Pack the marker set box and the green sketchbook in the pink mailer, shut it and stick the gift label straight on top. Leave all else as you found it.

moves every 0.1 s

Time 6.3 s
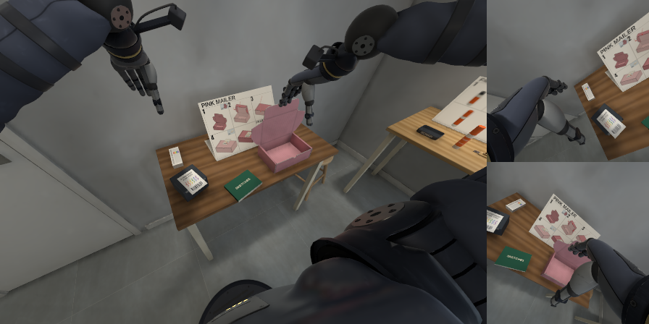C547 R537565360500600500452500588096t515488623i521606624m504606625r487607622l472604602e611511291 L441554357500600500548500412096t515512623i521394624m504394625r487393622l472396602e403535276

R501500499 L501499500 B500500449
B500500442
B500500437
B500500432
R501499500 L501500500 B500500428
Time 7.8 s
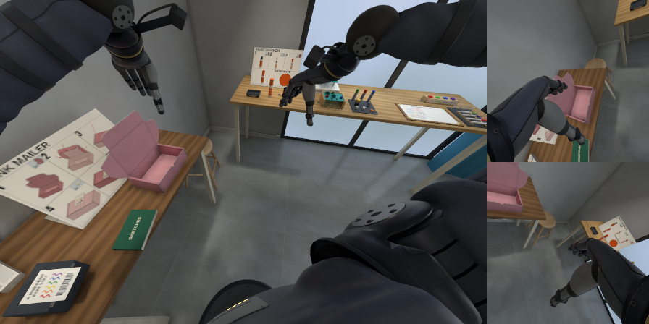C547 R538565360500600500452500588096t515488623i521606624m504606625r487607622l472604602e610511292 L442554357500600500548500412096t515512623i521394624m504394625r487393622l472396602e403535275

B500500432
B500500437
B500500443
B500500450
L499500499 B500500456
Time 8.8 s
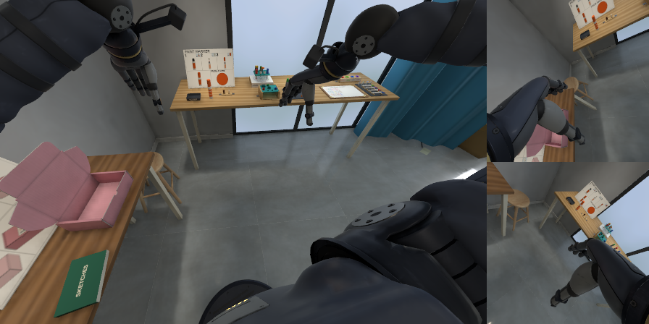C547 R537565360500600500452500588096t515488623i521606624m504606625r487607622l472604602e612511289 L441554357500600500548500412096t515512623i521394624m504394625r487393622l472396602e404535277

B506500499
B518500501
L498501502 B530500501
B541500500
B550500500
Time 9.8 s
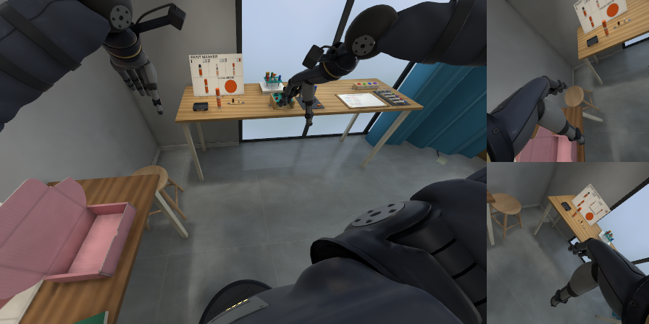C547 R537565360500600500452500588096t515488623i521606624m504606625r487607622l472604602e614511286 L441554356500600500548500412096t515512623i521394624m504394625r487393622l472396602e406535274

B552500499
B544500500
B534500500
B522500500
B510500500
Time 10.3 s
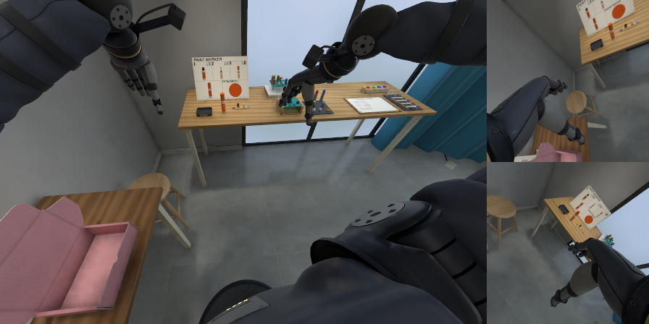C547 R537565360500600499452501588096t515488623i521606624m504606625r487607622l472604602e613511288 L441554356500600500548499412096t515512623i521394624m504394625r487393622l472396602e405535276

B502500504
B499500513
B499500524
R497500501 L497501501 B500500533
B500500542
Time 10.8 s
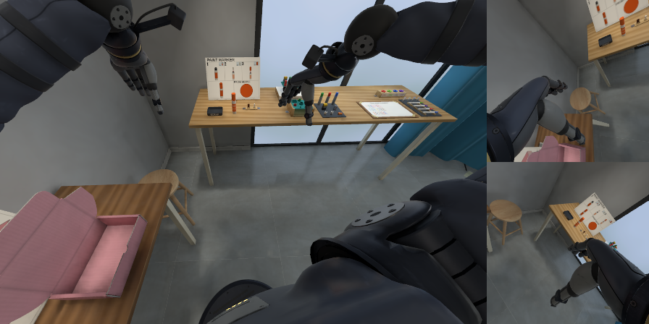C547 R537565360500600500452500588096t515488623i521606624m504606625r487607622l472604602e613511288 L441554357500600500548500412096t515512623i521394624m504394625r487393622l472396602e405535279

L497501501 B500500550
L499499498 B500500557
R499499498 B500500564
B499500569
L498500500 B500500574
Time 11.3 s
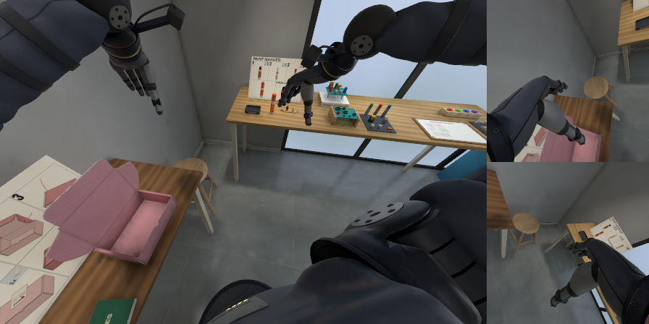C547 R536565360500600500452500588096t515488623i521606624m504606625r487607622l472604602e612511290 L441554356500600500548500412096t515512623i521394624m504394625r487393622l472396602e403535277

B500500577
B500500579
B500500580
B500500580
B500500578
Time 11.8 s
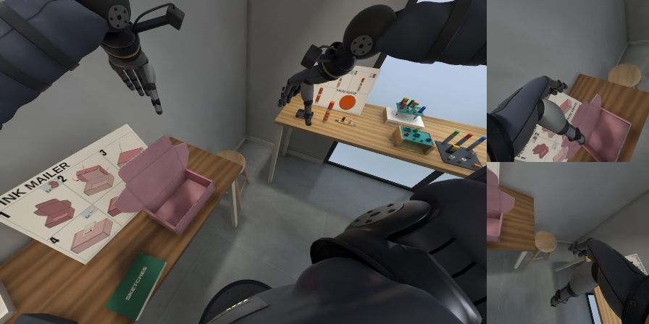C547 R537565360500600500452500588096t515488623i521606624m504606625r487607622l472604602e614511287 L441554356500600500548500412096t515512623i521394624m504394625r487393622l472396602e405535280

B500500575
B500500570
B500500565
B500500559
B500500552
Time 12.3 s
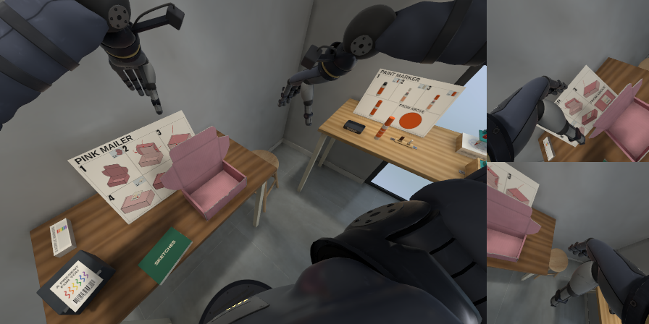C547 R537565360500600500452500588096t515488623i521606624m504606625r487607622l472604602e612511290 L441554356500600500548500412096t515512623i521394624m504394625r487393622l472396602e404535277

L501500500 B500500544
R501500500 B500500535
R502500500 B500500525
L502500500 B500500515
R502500499 L503499500 B500500506
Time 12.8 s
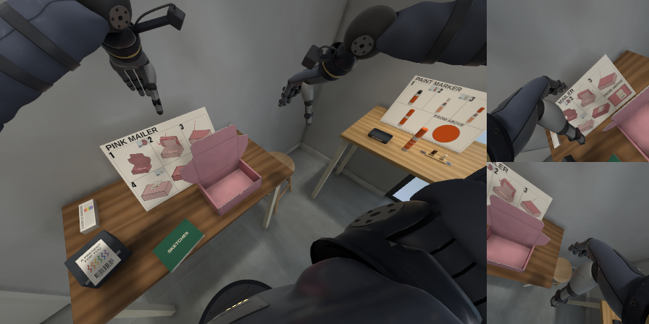C547 R537565360500600500452500588096t515488623i521606624m504606625r487607622l472604602e612511289 L441554357500600500548500412096t515512623i521394624m504394625r487393622l472396602e404535278

hold
hold
hold
L499500500
hold
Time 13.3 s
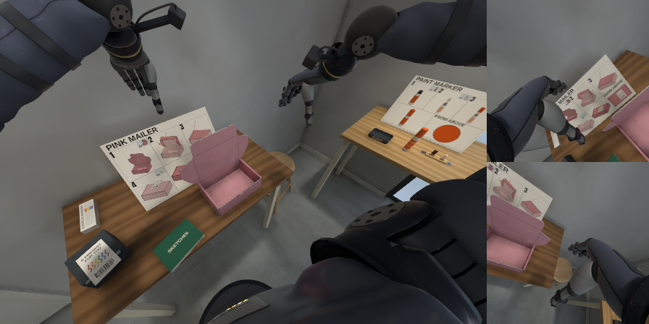C547 R537565360500600500452500588096t515488623i521606624m504606625r487607622l472604602e612511289 L441553357500600500548500412096t515512623i521394624m504394625r487393622l472396602e404535277

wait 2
Lt500501500i500498500
Lt500507497i500492496m500495498r500498499
Lt498514492i500486492m500487492r500491495l500495497
Lt500519488i500481487m500484489r500485491l499491494
Lt500517488i500482486m500485489r500485489l498484486
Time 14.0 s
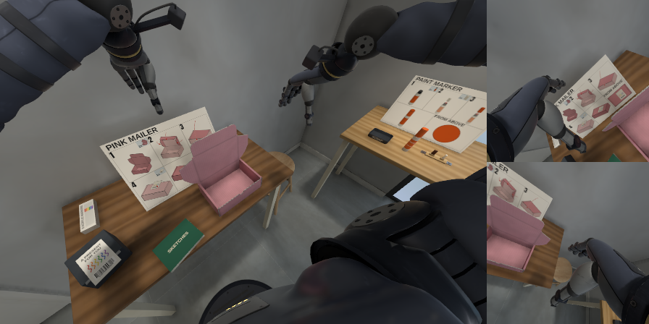C547 R537565360500600500452500588096t515488623i521606624m504606625r487607622l472604602e612511289 L441553357500600500548500412096t514526616i521382618m504382618r487384617l472391599e404535277

Lt501510491m500491493r500486489l498484485
Li500494494m500493494r500491492
Lt500501497r500494495
Ll499497497
R498504503499500502500t500508501i500492501m500492500r500492500l500494503 L500505496500499500500t500499501i500502501m500501501r500503503l500501502
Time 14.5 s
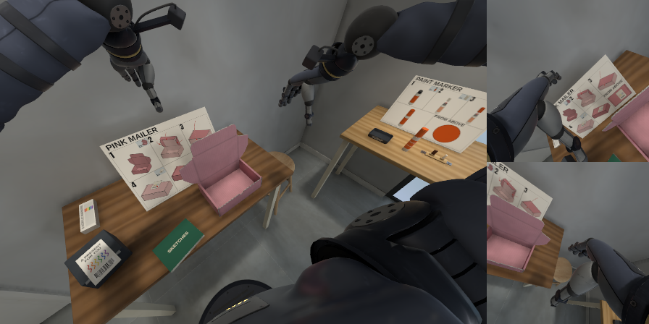C547 R537565360500600500452500588096t515488623i521606624m504606625r487607622l472604602e612511289 L441553357500600500548500412096t515536606i521370607m504370609r487369605l470376585e404535277

R495511510498500504500t500512501i500488501m500488500r500488500l500491505 L500515491500498500500t500492506i500506504m500504502
R490520519496501507500t500512501i500487500m500488500r500488500 L500527485501497499500t500498502i500502501m500501500l501502502
R486527526495501511500t500512500i500489500m500488500r500488500l501494503 L499537480501496498500t500492506i500505503m500502501e478513487
R484532530494501513500t500512500i500488500m500488500r500488500l501491503 L499543476501495498500t500501500i500500501m500500502e478510485
R483534532494501514500t500512500i500487500m500488500r500488500l501489502 L499545473501494499500t500497502i500502501m500501501
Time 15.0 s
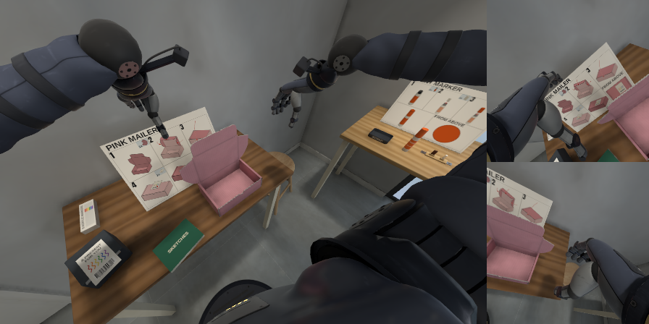C547 R531577371484598492453500588065t515507624i521586625m504587625r488587622l473591608e611520302 L441569348502600502554501416096t515529612i521376611m504373611r487373608l471380590e395541272

R484535532494502514500t500501500i500499500m500496500r500494500l500492501 L500545473500494499500t500503498i500498499m500499500
R484534531494502514500t500508500i500497500m500498500r500494500l499493499 L500544474500495498500m500500501
R484533530494501513500t500503500i500496500m500495500r500496500l499498499e484515528 L500543475501495498500m500500501
R484532529495501513500i500495500m500495500l500497500e482515527 L499541476501495499500
R484531529495502513500t500503500m500499500e482521527 L499540476500495499500
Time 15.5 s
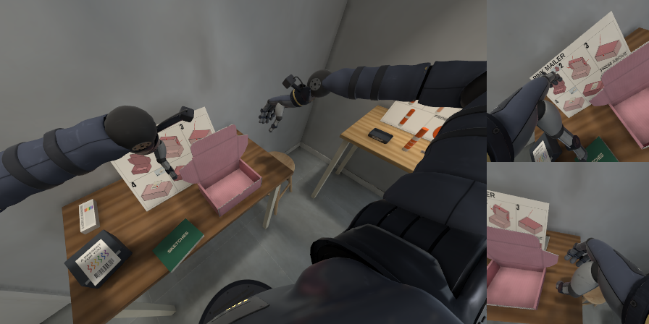C547 R521595387461590480455500589047t515515625i521577625m504578625r488578622l472581609e604531318 L441593334504600505562501422096t515532610i521374610m504373612r487373608l471380590e388555267

R485533531495502513500t501517497i500492499m500497499e479523528 L500542475500495499500t500501500
R484534532495502514500t500502500i500499500m500499500e475526529 L501544475501495499500
R485529527495502512500i500502500e475523525 L500541476501495498500
R490517515497501507500e483510514 L500537478500496498500
L500526483500497499500
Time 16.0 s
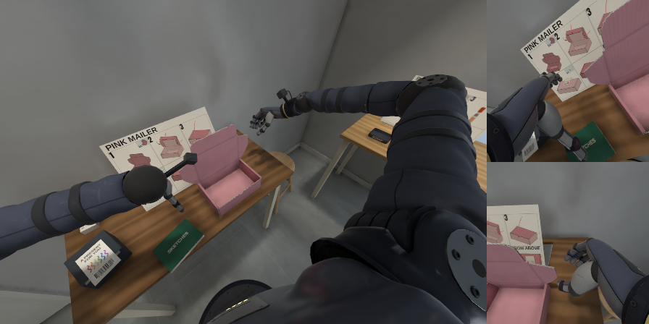C547 R513610400443577473457500590043t515518624i521576625m504577625r488577622l473579609e592542331 L441616320506600506569500428096t515533610i521374610m504373612r487373608l471380590e384568260

L500511491
L500502497
hold
hold
hold
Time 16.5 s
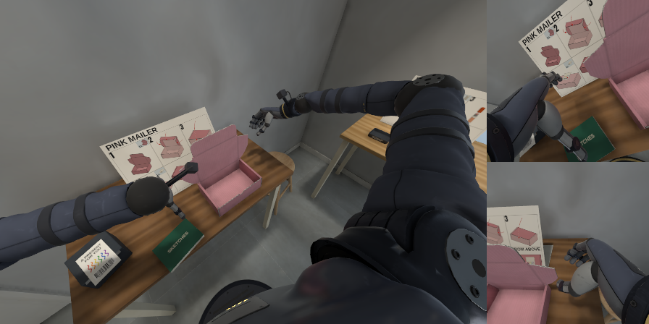C547 R513610401442577473458500591044t515518625i521576625m504577625r488577622l473579609e592542331 L441619318506600507570500429096t515533610i521374610m504373612r487373608l471380590e384571260

hold
R499499499 L499499500
hold
hold
hold
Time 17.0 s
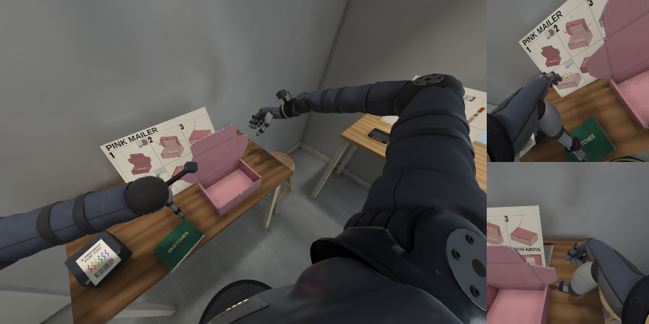C547 R513610401442577473458499591044t515518625i521576625m504577625r488577622l473579609e592542331 L441619319506600507570500428096t515533610i521374610m504373612r487373608l471380590e384570260

R500499500
R503498501
R509495502501501500500
R515492503502502499500
R520490503502503499500
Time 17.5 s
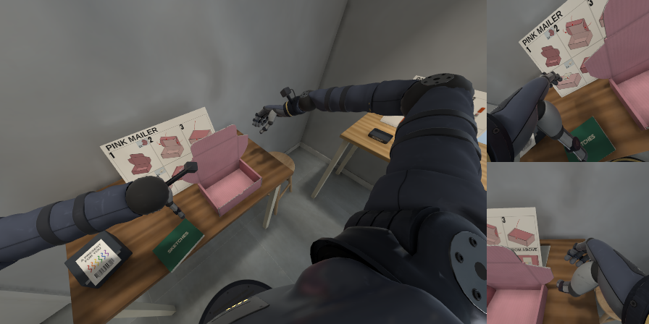C547 R517607402443578476459498591044t515518625i521577625m504577625r488577622l473579609e594541330 L441619319506600507570500428096t515533610i521374610m504373612r487373608l471380590e384570260

R526487504502503500500
R531486504502503499500
R534486503501504499500
R536487501501505500500
R537489499501505501500
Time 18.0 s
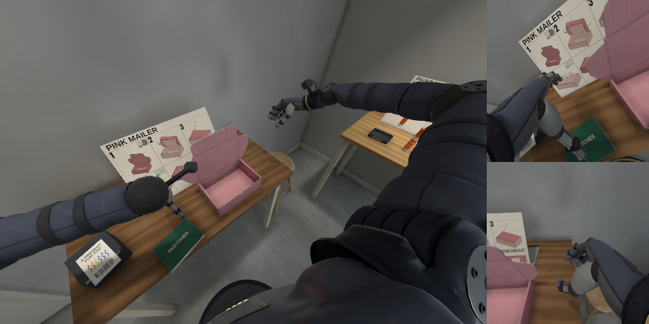C547 R533601404442579482466496594044t515518625i521577625m504577625r488577622l473579609e604541322 L441619319506600507570500428096t515533610i521374610m504373612r487373608l471380590e384570260

R537492497500505501500e520506479
R535496495500504501500e518509481
R531499493499504502500e518516480
R526503491498504503500e516520481 L500500500
R518507490497503504500
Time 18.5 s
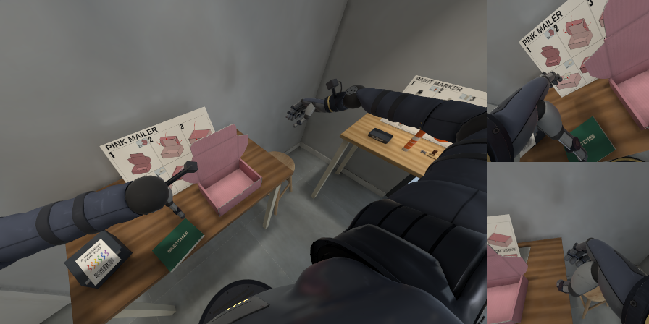C547 R552599400436576487475496597044t515518625i521577625m504577625r488577622l473579609e614548311 L441618319506600507570500428096t515533610i521374610m504373612r487373608l471380590e384570260

R511510490497501505500
R503513490497500505500e505530489
R495514491497499505500e502532493
R487514492497498505500e498533497
R480512493497497505500e494532501
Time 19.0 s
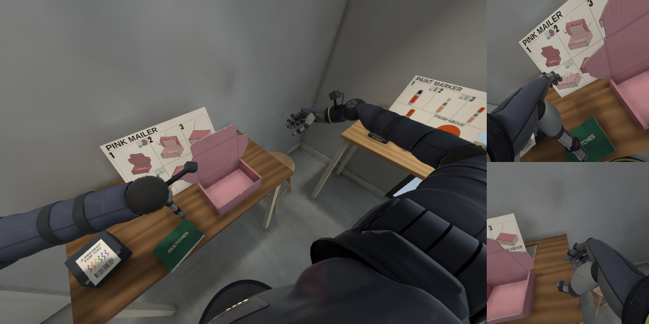C547 R550606395430569482474499597044t515518625i521577625m504577625r488577622l473579609e617565306 L441619319506600507570500428096t515533610i521374610m504373612r487373608l471380590e384570260

R476511493497496505500e492529503
R472508494498495504500e489526507
R470507495498495503500e488523508
R470504496499495503500e487520509
R471501497499495502500
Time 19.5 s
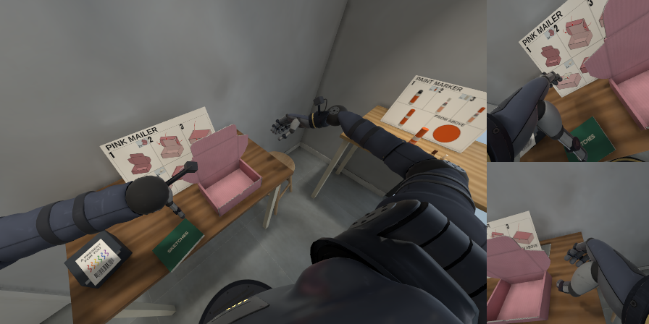C547 R534609392427563473465500594044t515518625i521577625m504577625r488577622l473579609e611579309 L441618319506600507570500428096t515533610i521374610m504373612r487373608l471380590e384570260

R474500497500495502500
R478499497500496502500
R483499498500497501500
R488499499
R494499499500499500500
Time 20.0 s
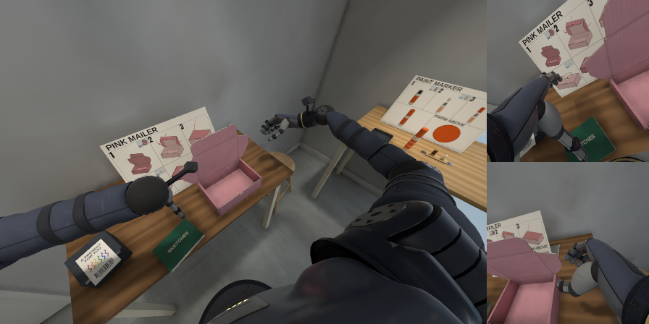C547 R525609391428562468460500592044t515518625i521577625m504577625r488577622l473579609e605584313 L441619319506600507570500428096t515533610i521374610m504373612r487373608l471380590e384570260

hold
hold
R500500500
hold
hold
R500500500
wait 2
R494505508 L500509495500498500500
R486512518 L500519489501497500500
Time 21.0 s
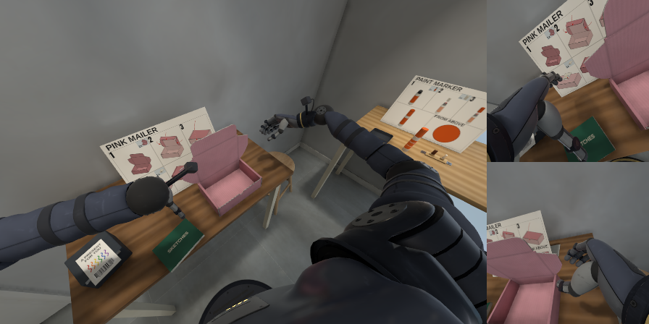C547 R523610392428562468459500591044t515518625i521577625m504577625r488577622l473579609e603586315 L441620318506600507571500429096t515533610i521374610m504373612r487373608l471380590e384571260

R478518527 L499529484501497499500e498515491
R473521533 L499537479501496499500e498519489
R471523534 L500541476501495499500e499524487
R472522532501501500500 L500541476501495498500e500525485
R478517526 L500539477501495498500e501523486
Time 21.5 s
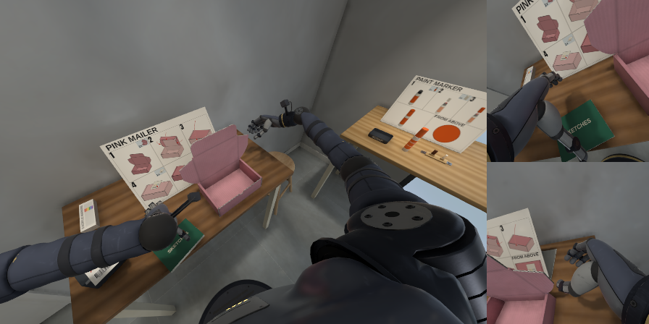C547 R509621409428561467459500591044t515518625i521577625m504577625r488577622l473579609e580594328 L441640307508599509576500435096t515533610i521374610m504373612r487373608l471380590e384583253

R485512518 L501537478501495499500e502522487
R493507510 L501529483501496500500e502517490
L500519488501498500500
L500510494
L500503498
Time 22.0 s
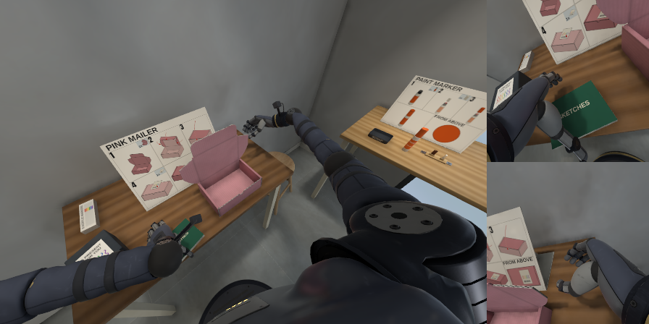C547 R505625414428561468459500591044t515518625i521577625m504577625r488577622l473579609e572594331 L441653299508599512580501440096t515533610i521374610m504373612r487373608l471380590e384591248

hold
hold
L500506500t500493505i500508506m500510507r500509507l501509508
L501513500t500487508i500511509m500513509r500513509l501512510
L501515500i500511509m500513509r500513509l500512510
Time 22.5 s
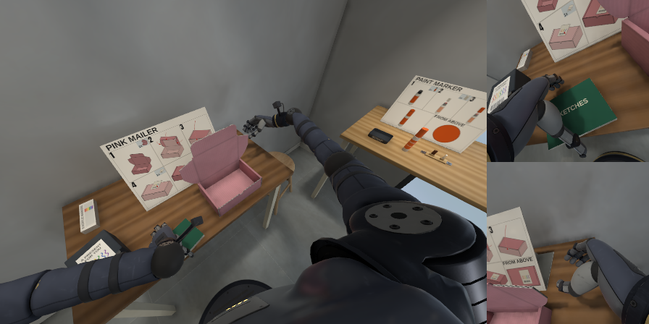C547 R505625414428561468460500591044t515518625i521577625m504577625r488577622l473579609e572594331 L441657299508599511580501439096t515524616i521382617m504384620r487383616l472392600e385592248

L500512500t500493504i500512508m500512507r500512507l500509506
L500507500t500497502i500514507m500512505r500512505
Lt500497502i500515505m500513502r500512503
Lt500494503i500506502m500504500r500507501l500503502
Lt500493503i500497499m500505500r500504500
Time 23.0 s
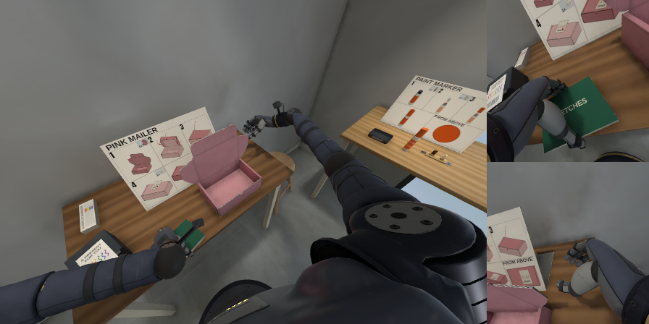C547 R505625414428561468460500591044t515518625i521577625m504577625r488577622l473579609e572594331 L441659299508599512580501440096t515517620i521398625m504398625r487399622l472399604e386594247

Lt500494502i500504501m500502501r500505500l500504502
Lt501484504i500513503m500506501r500503500
Lt501472504i500519503m500510501r500505501
Lt500469504i499518503m500511501r500506501
L500501500500499500500
L499499500m500511500
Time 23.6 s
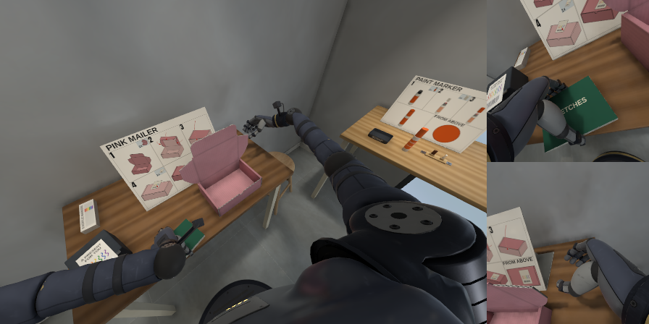C547 R505625414428561468460500591044t515518625i521577625m504577625r488577622l473579609e572594331 L442659299508599511580500440096t516513622i521398625m504399625r487399621l472403606e386594248

L499490500i500519503m500512500r501507501
L501478501500500500500t498476503i500517503m501511500e497489506
L507466504500501500500t497478503i500516503m501510501e499485513
L516459509500502500500t497480503r501506501e506487520
L527462515500503500500t496480503e516492528
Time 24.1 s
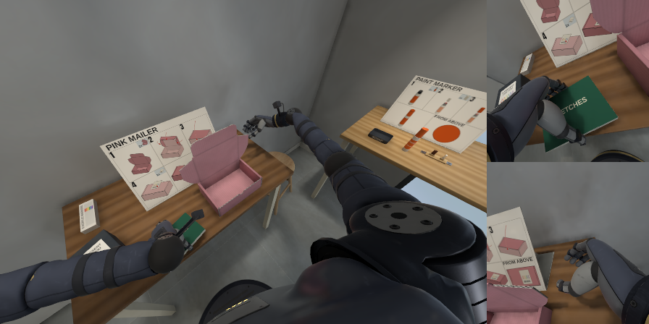C547 R505625414428561468460500591044t515518625i521577625m504577625r488577622l473579609e572594331 L444648300509599511579500439096t516513622i521398625m504398625r487399621l472403606e386589252

R500500500 L534468520500504500500t496478503e524494534
L537474525500504500500e529495536
L537478529500504500500e531494534
L535484534500505500500e532493531
L532490538500505500500t497477503i500517503m500511500r501507501e531493527
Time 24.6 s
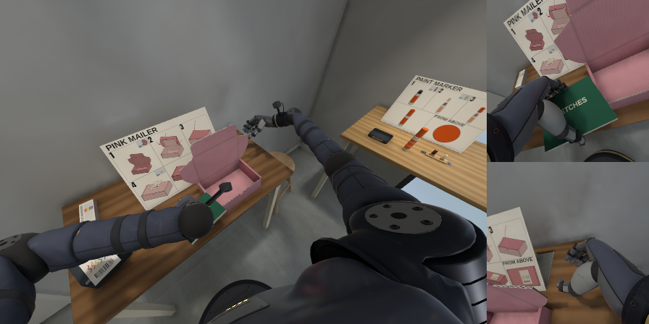C547 R505625414428561468460500591044t515518625i521577625m504577625r488577622l473579609e572594331 L464633316509599510574500433096t515513622i521398625m504398625r488398621l472403606e401585271

L530496541500504500500e532494524
L528499543501504500500e531494521
L527501543501505500500t496478503e531495518
L527501543501505499500e533495517
L526501542501504499500e533494515
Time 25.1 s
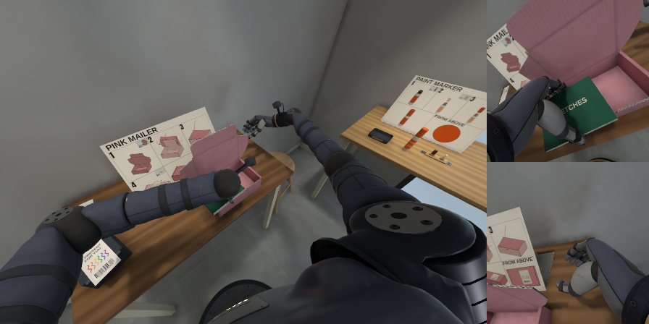C547 R505625414428562468460500592044t515518625i521577625m504577625r488577622l473579609e572594331 L480632339510599509568500427096t515513622i521398625m504398625r488398621l472403606e419582282

L524501539501504500500t497479503i499516503e532494513
L519500531501503500500
L513500522501502500500
L506499511t497480503i500516503
L501499503
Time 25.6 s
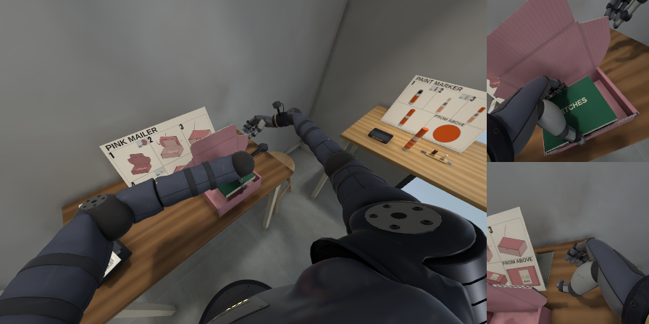C547 R505625414428561468460500591044t515518625i521577625m504577625r488577622l473579609e572594331 L489633353510599508564500423096t515513622i521398625m504398625r488398621l472403606e432580286

hold
hold
hold
hold
Lt497481503m501510501r500508502
L500500499
